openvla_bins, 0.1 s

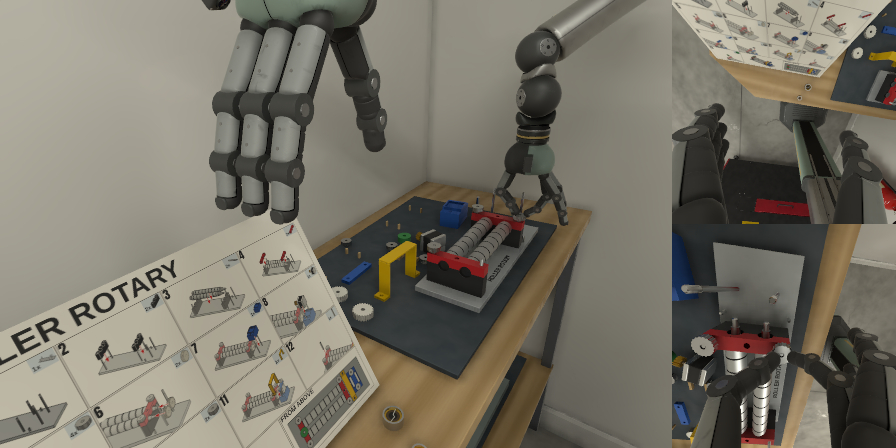R 397 -30 856, 6 91 42, 89 14 -44, 7, tips 0 -13 143, 23 78 145, 0 11 144, -23 79 145. L -8 -49 293, 6 90 43, 55 -39 74, 126, tips 0 76 145, 23 -74 147, 0 -74 147, -23 -74 147. Base. Camera 473, -6 -90 -43

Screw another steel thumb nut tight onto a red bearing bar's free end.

129 128 128 129 140 134 0 128 128 128 128 128 128 128 128 128 128 128 128 128 128 128 128 128 128 255 128 128 128 128 128 128 128 128 128 128 128 128 128 128 128
